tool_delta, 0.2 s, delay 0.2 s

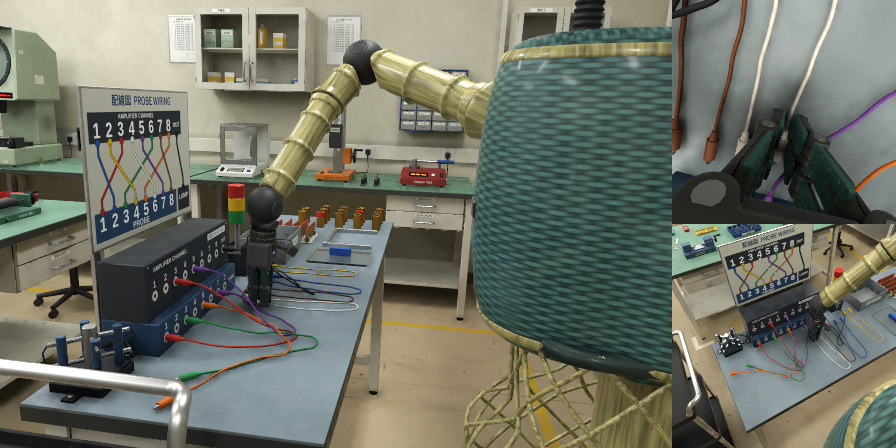R -174 470 1216, -5 100 0, -11 -1 -99, 11. Base. Camera 492, 1 22 97, 100 -3 0

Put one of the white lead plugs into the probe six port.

R483519454500501503489 B500500500
